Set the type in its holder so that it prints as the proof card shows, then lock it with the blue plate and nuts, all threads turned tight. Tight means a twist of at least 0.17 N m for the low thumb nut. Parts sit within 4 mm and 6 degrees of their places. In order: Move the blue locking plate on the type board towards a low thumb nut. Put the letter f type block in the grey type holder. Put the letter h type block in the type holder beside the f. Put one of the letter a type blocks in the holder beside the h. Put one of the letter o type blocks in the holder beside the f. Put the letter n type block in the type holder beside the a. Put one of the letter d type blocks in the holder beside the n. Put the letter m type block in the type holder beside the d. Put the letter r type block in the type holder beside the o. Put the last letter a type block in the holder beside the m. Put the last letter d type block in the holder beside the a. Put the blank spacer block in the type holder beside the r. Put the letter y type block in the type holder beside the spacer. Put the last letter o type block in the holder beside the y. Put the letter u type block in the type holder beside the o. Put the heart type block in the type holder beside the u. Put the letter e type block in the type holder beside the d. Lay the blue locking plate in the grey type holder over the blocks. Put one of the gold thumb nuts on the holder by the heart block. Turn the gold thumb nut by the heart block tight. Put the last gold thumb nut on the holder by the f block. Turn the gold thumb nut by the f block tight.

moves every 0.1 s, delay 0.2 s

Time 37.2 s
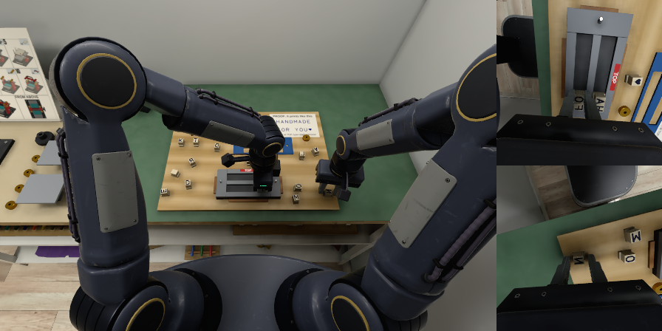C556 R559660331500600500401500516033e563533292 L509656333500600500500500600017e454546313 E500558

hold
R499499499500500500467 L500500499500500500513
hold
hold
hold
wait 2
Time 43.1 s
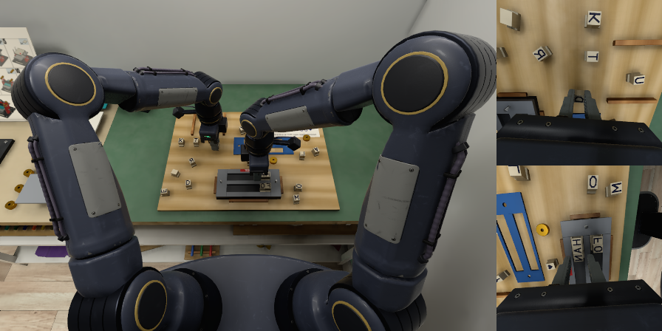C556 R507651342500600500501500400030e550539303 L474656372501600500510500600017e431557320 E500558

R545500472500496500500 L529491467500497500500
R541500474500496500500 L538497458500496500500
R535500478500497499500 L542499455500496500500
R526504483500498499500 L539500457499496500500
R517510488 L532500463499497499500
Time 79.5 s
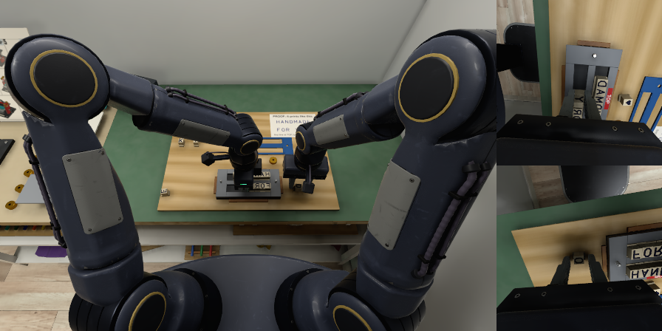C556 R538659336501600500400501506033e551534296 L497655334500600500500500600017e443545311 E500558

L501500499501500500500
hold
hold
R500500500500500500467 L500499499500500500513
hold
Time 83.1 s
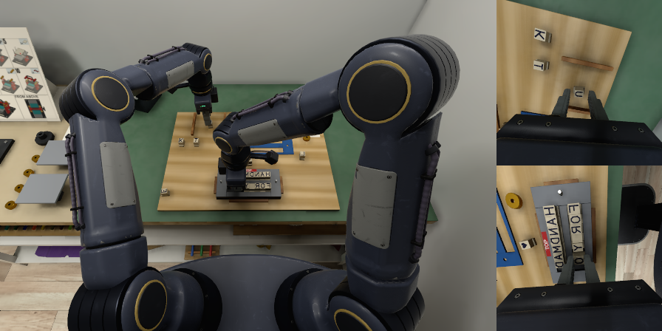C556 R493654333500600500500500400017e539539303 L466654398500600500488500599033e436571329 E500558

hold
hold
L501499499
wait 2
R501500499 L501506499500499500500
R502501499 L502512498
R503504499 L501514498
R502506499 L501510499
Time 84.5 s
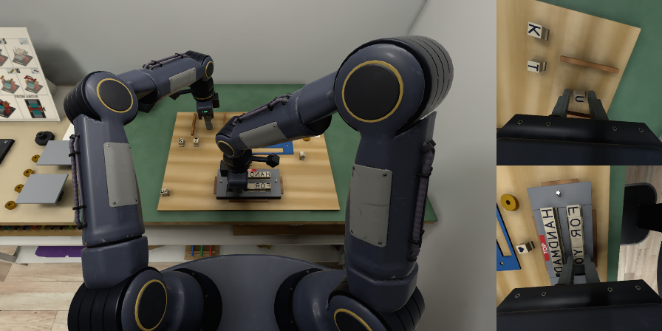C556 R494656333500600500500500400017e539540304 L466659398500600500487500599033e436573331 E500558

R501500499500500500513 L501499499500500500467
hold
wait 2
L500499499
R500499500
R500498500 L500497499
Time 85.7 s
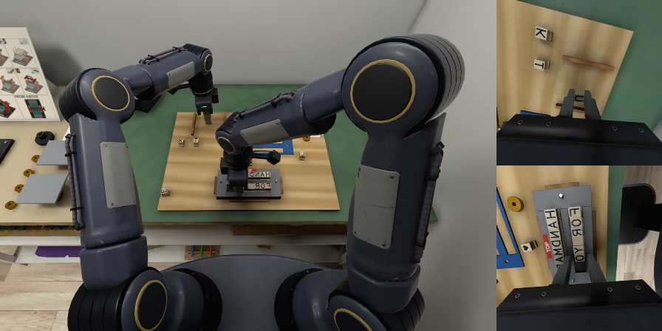C556 R494652334500600500500500400030e540539303 L466653397500600500487500599017e436570329 E500558

R533497531500495500500 L518495451500503500500
R539497536500494500500 L522499441500503500500
R541496537501494500500 L522499438499503500500
R536496533501495500500 L522499436499504500500
R529496527500496500500 L523499436499504500500
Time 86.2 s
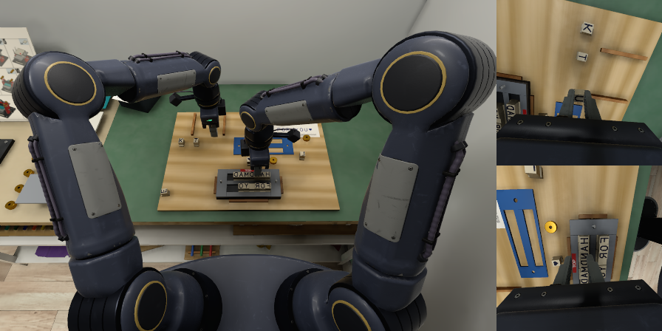C556 R509650347500600499508499400027e550540305 L474648376500600501491499600017e432557320 E500558

R520496518500497500500 L523499436500504500500
R512497510 L522499440500503500500
R505498504 L519499447499503500500
L516499456499503500500
R500500500 L511501470
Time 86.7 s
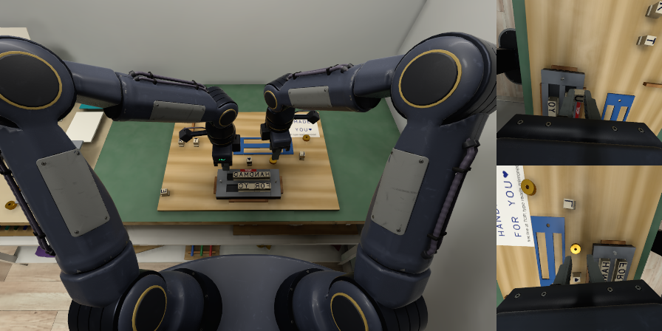C556 R520648358500600500513500401027e558543308 L485648345500600501497499600017e433544308 E500558

L507504481
L503511492
L501516497
L500512499
L500504499
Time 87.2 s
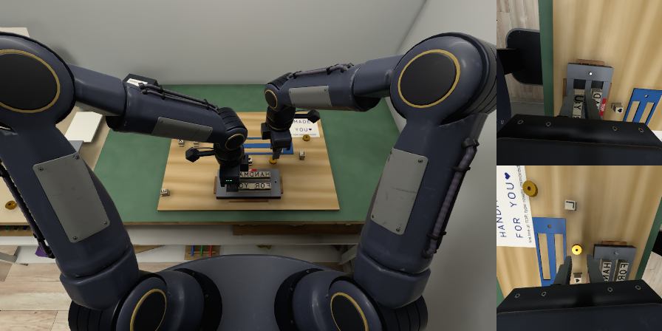C556 R520648359500600500513500401027e558543308 L489651333500600500500500600017e437541305 E500558

L500500499
L500500499500501500500
hold
hold
hold
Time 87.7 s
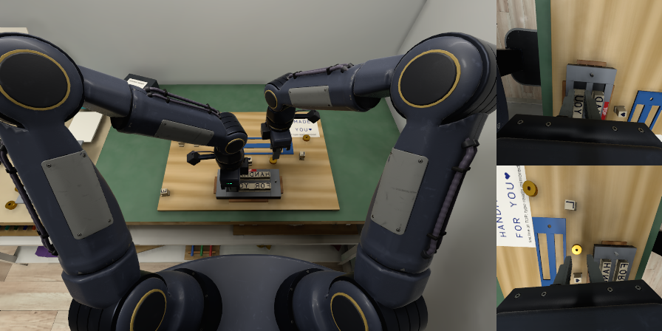C556 R520648359500600500513500401027e558543308 L489654333500600500500500600017e438542307 E500558

L500499499
L501500499
L502501499
L503503500
L502505500
L501506499
L501505499
L501503499
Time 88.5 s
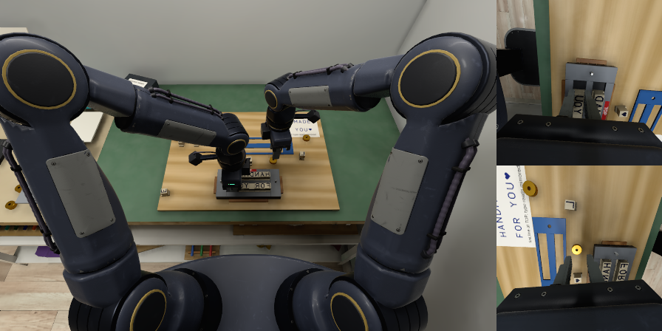C556 R520648359500600500513500401027e558543308 L490655333500600500500500600017e439543308 E500558

L501500499
hold
hold
L500500499500499500513
hold
hold
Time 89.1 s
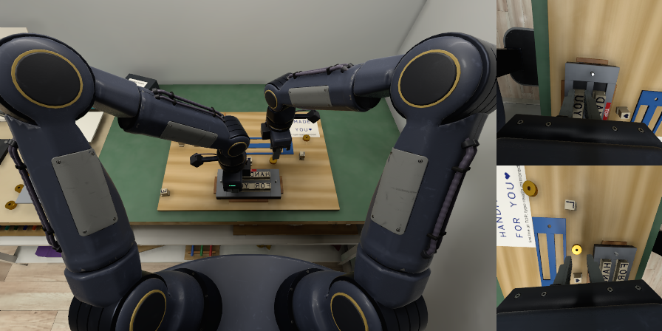C556 R520648359500600500513500401027e558543308 L490656333500600500500500600017e439544309 E500558

hold
hold
hold
L500494499
L500486499
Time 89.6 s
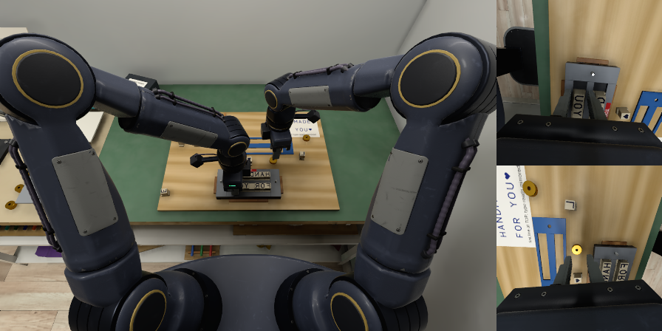C556 R520648359500600500513500401027e558543308 L490656333500600500499500600030e440544309 E500558

L497483499501497500500
L491485499501492500503
L479491498500481500500e485493487
L465495499500468499500
R487502499 L455499498500459500500
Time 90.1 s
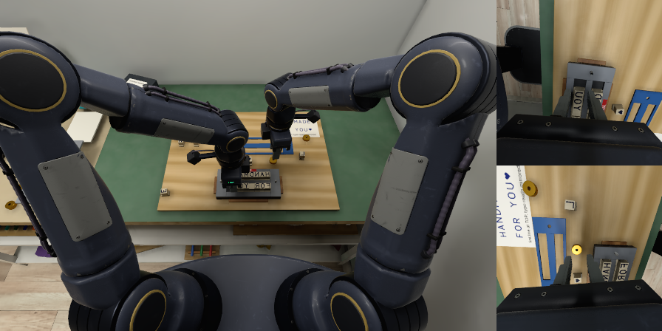C556 R520648359500600500513500401027e558543308 L489651333500600501495499600030e437541305 E500558

R465506499 L451500497500455500500
R451511499 L450500498500454500500
R452514499 L449499498500453500500
R468512499 L451499498499454500500
R485506499 L450499497500453500500
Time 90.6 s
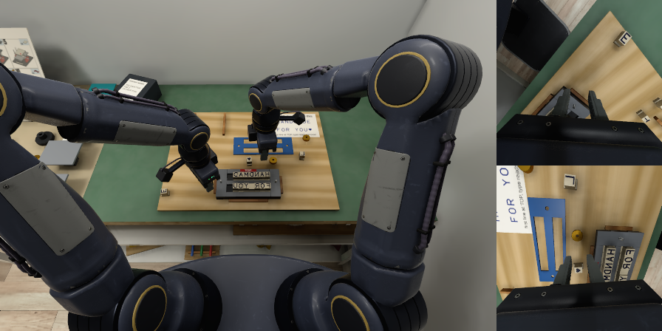C556 R509651359500600500513500401027e550545312 L467650333500600501432500573033e428536294 E500558

L454500498500456500500
L463500498500464501500
R501499499 L473504499500474501500
L482510499500483501500
L489511498500491500500
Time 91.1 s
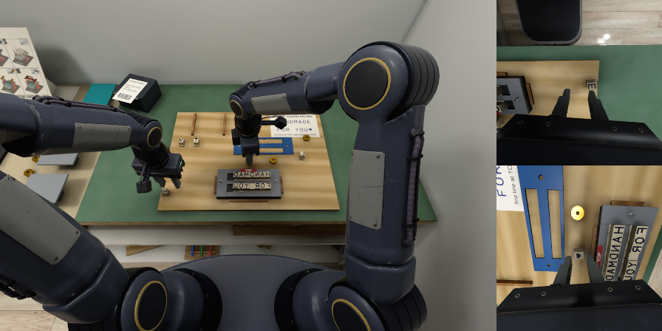C556 R500654359500600500513500401027e545548314 L444650332501600500400501504033e423533284 E500558

L496506499500497500500
hold
hold
hold
R500506499500504500500 L501499499
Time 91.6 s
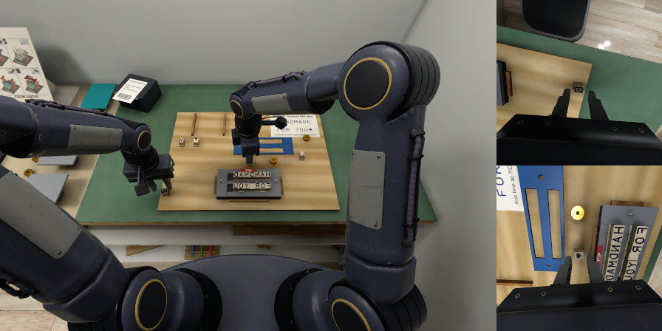C556 R500654359500600500513500401027e545548314 L438654332500600500401500488033e422534286 E500558

R500513499500508500500
R500514499500507500500
R501509500
R501504499
R501501499
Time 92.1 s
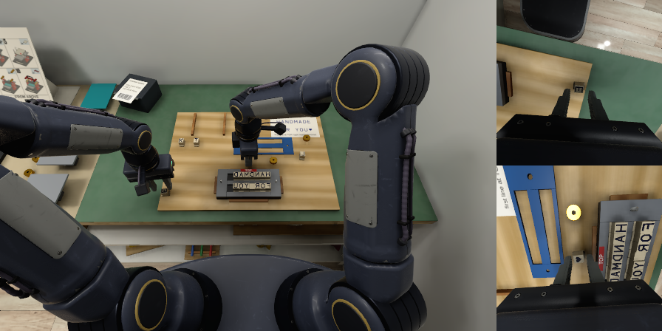C556 R500659359500600500505500400027e543550316 L438654332500600500401500488033e422534285 E500558

hold
hold
R500499499500500500473
hold
hold
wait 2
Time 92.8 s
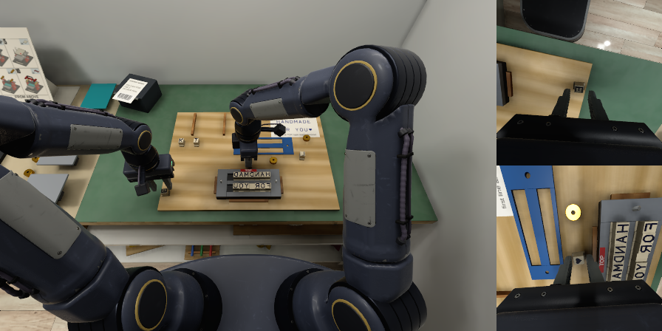C556 R500660359500600500505500400020e542550316 L438654332500600500401500488033e422534285 E500558

hold
R501492499
R501480499
R498472496
R494474488
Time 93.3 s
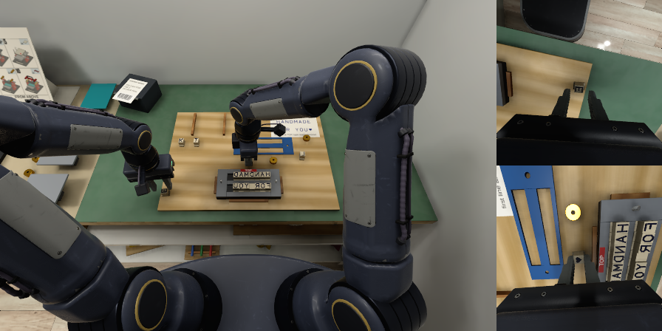C556 R500659359500600500505500400017e543550316 L438654332500600500401500488033e422534285 E500558

R485481475500501500500
R476491458500503500500
R471498451500503500500
R474500454500502500500
R480501466500502500500
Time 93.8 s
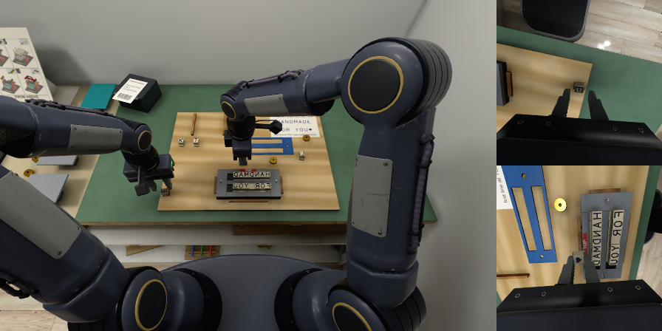C556 R494649349500600500503500400017e542543308 L438654332500600500401500488033e422534285 E500558

R487501477
R493506487
R498514494
R500516498
R501509499
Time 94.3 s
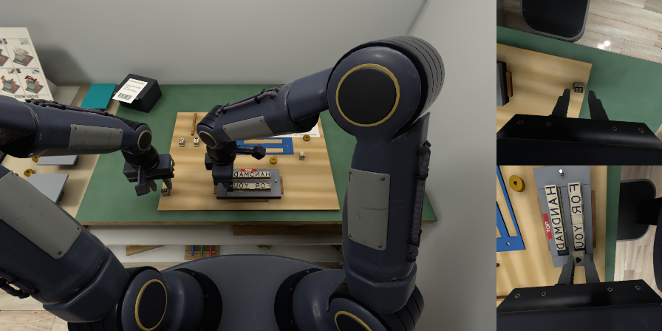C556 R485650334500600500500500400017e536540303 L438654332500600500401500488033e422534286 E500558

R501502499
hold
hold
R502500500 L502506499500499500500
R503501500500501500500 L502513498
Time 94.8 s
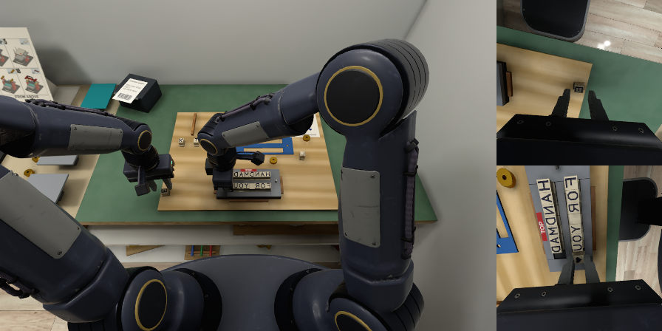C556 R485654333500600500500500400017e534542304 L438654332500600500401500488033e422534286 E500558

R503504500 L502514498
R501506499 L501509499
R501505499 L501504499
R500504499
hold
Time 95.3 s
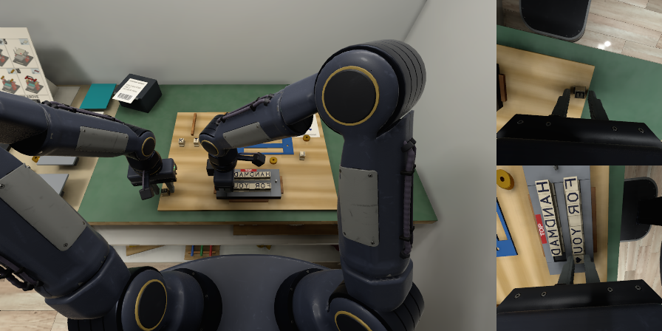C556 R486656334501600500500500400017e534542305 L439659332500600500401500487033e423536290 E500558

R501500499
R501500499
hold
R501500499500500500513 L500500499500500500467
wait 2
L501499499
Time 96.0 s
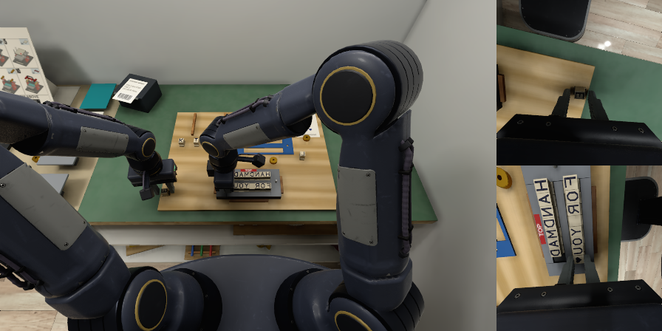C556 R486657334500600500499500400018e533542305 L439659332500600500401500487033e423536290 E500558

hold
hold
R500498499
R500491499
R501484500500500500508 L501497499
R507483504500499500500 L501486499
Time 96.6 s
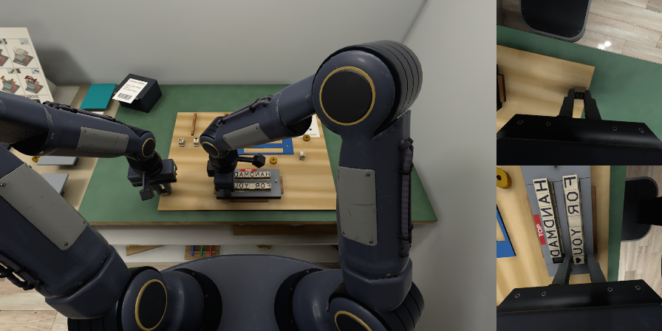C556 R486657334501600500499500400030e533543305 L439659332500600500401500487017e423536290 E500558

R516488510500498500500 L502474500500499500500
R530494521500497500500 L507472501500494500500
R542497531500496500500 L516477503500486500500
R551499538500495500500 L532486507500473501500
R553500538500494500500 L546494510500461500500
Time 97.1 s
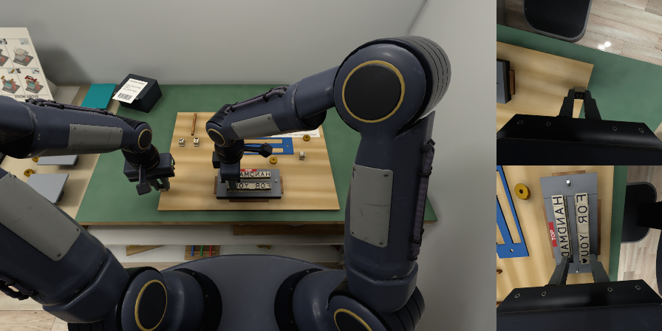C556 R491651338501600500502500400038e540540305 L440652332501600500401501484017e423533284 E500558

R554500539500494500500 L554499512500453500500
R551499538501495500500 L554499512500452500500
R552499539501495500500 L556499512500450500500
R552499538500495500500 L554499512501451500500
R552499538500495500500 L547500511501458500500
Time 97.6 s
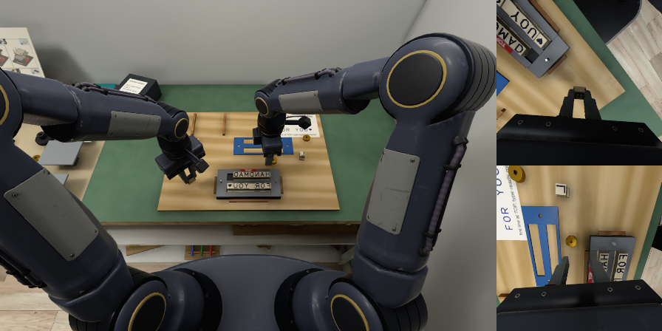C556 R517651358500600500512500401038e556544309 L461648337500600500432499426017e435533290 E500558

R551499537501494500500 L538500508501466499500e528505510
R543500532501495499500 L525501505500476499500
R536501526500496499500 L516503503500484499500
R523507517 L506510501
R514511510501499500500 L501516499
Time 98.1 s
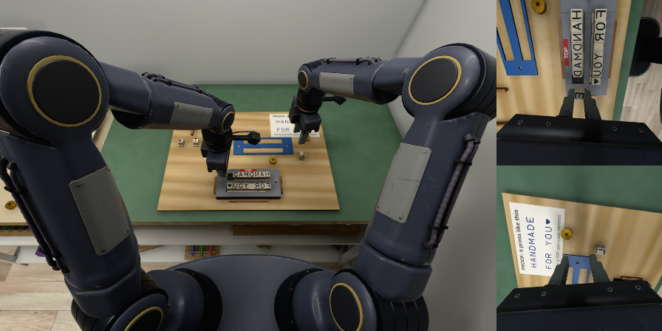C556 R543650377500600500521500402038e568551315 L483648342500600500494500400017e452534296 E500558

R506509505 L499513498
L500505499
R500500499 L500500499
hold
hold
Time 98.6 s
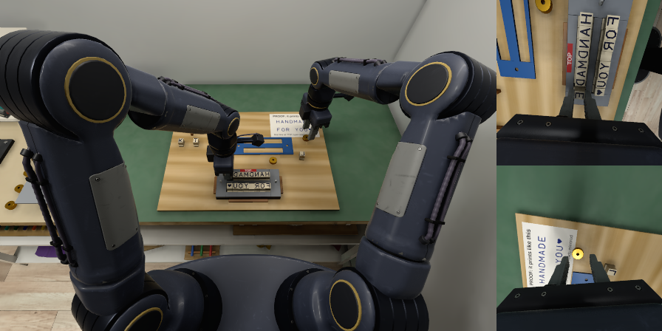C556 R550654382500600500523500403038e571555318 L485653343500600500500500400017e455536299 E500558

R499499499
R498499499 L499499499
L498500499
R498499499
hold
L500499499
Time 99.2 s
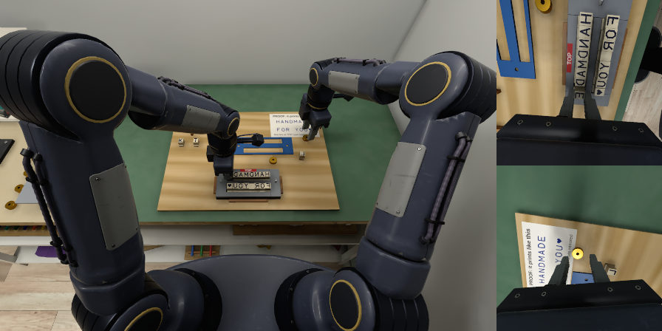C556 R550654382500600500523500403038e570555318 L485653343500600500500500400017e455536299 E500558

hold
R500499499 L501500499
L503501500500499500500
L503503500
L502505499
L500506499
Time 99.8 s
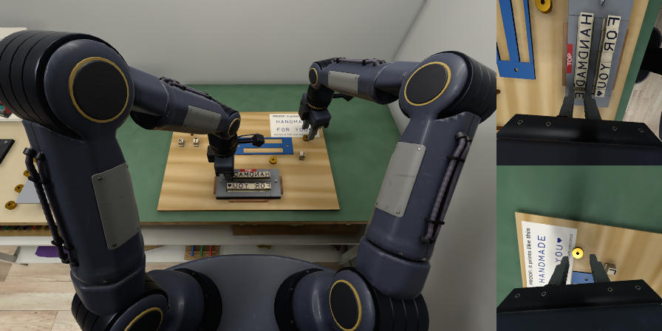C556 R550654382500600500523500403038e570555318 L485654343500600500500500400017e455537300 E500558

L500504499
L500502499
hold
L499500499
hold
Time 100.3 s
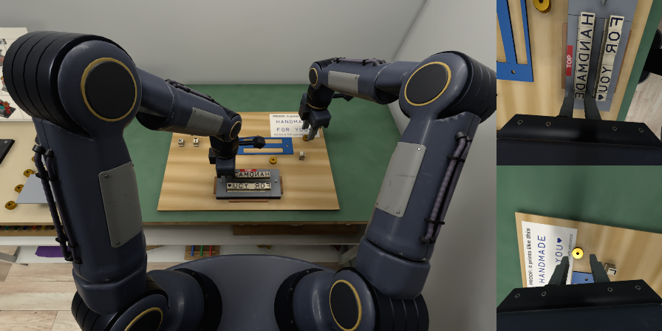C556 R550654382500600500523500403038e570555318 L486656343500600500500500400017e457538301 E500558

hold
L500499499501500500513
hold
L500499499500500500500
hold
hold
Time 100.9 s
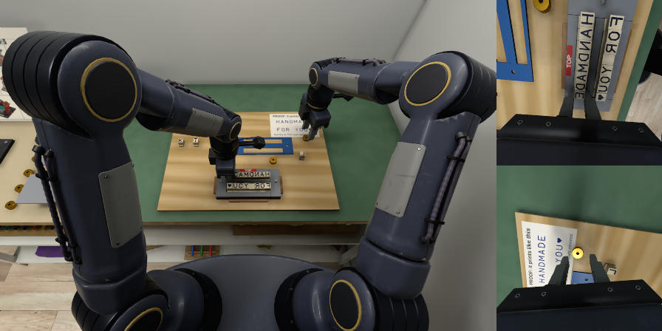C556 R550654382500600500523500403038e570555318 L486656343500600500500500400023e457537301 E500558

hold
L499495499
L499488499
L501483500500503500540
L503485502500509500540
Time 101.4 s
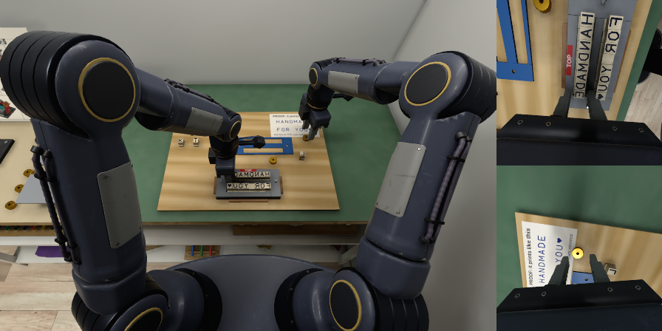C556 R550654382500600500523500403038e570555318 L486655343500600500500500400030e457537301 E500558

L506490507500520500540
L509496512500533500540
L512499515500542500540
L514500516500547500526
L514500516500548500500
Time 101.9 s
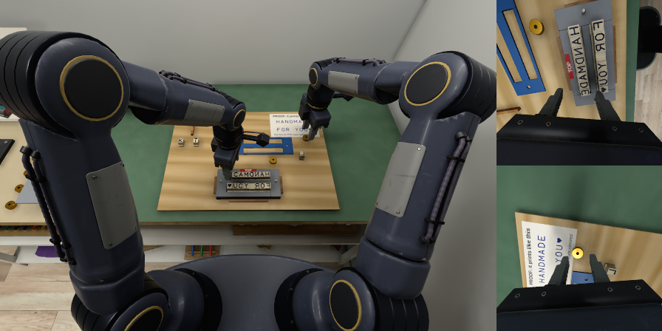C556 R550654382500600500523500403038e570555318 L489650347500600500466500406067e454537301 E500558

L514500516500549500500
L514499517501548500500
L514499517501549499500e494517520
L514500516500548500500e494518520
L514500517500548500500
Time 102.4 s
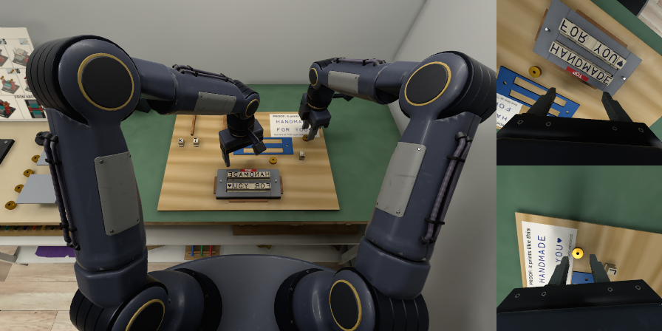C556 R550654382500600500523500403038e570555318 L496650355500600500407500464086e452544310 E500558

L514499517500548500500
L513499516500549500500
L514499516500549500500
L514500516500548500500
L514500517500548499500
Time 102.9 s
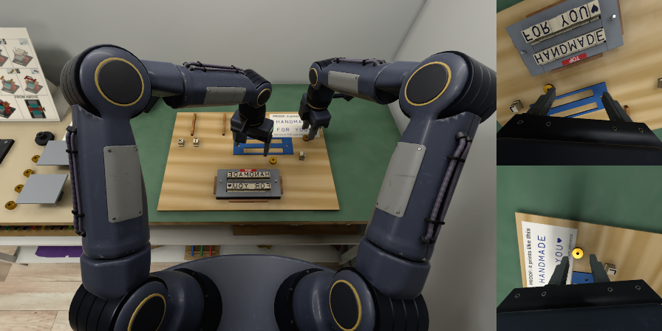C556 R550654382500600500523500403038e570555318 L503650364500600500412500548086e451553319 E500558

L514500517501548499500
L513499515501545500500
L511500512501538500500
L508504509500528500500
L504510506500518500500
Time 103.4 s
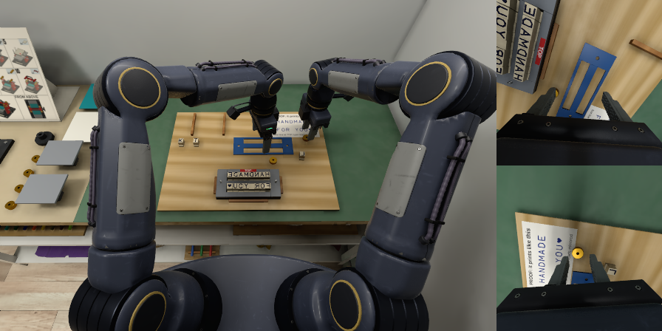C556 R550654382500600500523500403038e570555317 L511650373500600500476500597086e453563326 E500558

L502511502500510500500
L501506500
hold
hold
hold
